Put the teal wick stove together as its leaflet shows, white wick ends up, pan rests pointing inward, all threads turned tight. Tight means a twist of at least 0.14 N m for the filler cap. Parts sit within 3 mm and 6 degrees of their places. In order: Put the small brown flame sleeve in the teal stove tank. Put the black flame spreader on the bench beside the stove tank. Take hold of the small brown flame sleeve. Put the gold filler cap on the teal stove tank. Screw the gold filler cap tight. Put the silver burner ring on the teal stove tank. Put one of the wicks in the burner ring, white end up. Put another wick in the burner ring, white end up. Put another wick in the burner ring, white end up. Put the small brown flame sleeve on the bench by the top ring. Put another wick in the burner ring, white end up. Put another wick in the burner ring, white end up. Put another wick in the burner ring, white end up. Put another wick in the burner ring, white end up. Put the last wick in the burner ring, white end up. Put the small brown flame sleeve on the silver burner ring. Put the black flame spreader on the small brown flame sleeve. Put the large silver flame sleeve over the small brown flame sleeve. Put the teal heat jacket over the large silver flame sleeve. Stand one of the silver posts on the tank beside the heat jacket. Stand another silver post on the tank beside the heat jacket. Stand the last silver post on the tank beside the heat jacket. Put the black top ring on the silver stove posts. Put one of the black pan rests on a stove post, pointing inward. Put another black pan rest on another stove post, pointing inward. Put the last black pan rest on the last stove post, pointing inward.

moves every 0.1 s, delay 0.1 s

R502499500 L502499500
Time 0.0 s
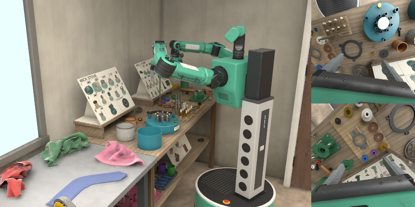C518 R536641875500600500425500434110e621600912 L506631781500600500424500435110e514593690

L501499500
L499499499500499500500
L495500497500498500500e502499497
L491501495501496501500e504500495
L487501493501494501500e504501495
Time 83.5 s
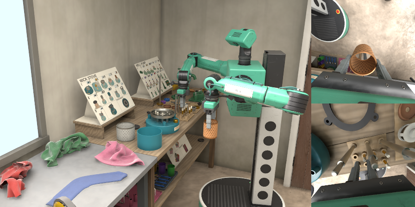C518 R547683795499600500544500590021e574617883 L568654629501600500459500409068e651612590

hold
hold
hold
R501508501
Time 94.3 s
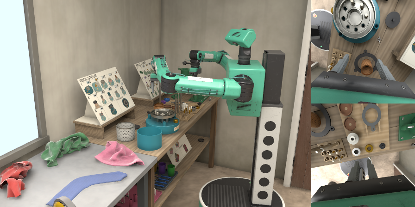C518 R571655839500600499544501590022e633616907 L506653772503600497405503531079e520614686

L502498442499511498500e506491448
L503498441500512498500e508499449
L504499442500512497500e511504448
L507501442499512497500e514504449
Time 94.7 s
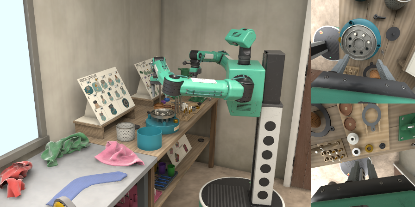C518 R571655840500600499544501590022e633616907 L507653747505600496412506547079e523612663

L510502443499512497497
L513503444500512497500
L517504445500511497497e524502451
L520506446500511498500e527501453
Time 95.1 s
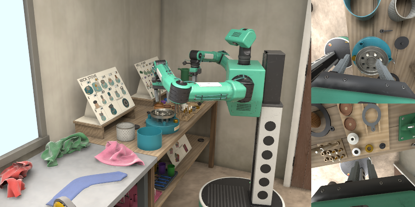C518 R571655840500600499544501590022e633616907 L512654723508600495422509562073e531614640

L522506447500512498496e530506453
L524507448500512497500e532509456
L525508449500511497496e535508459
L526508449500511497500
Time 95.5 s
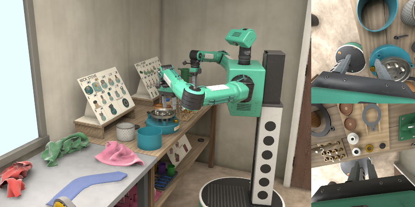C518 R571655839500600499544501590022e633616907 L521657700510599494435511575065e544616619

L526507449500511497497
L526507449500511497500
L526508450500512497496
L526509450500512497500
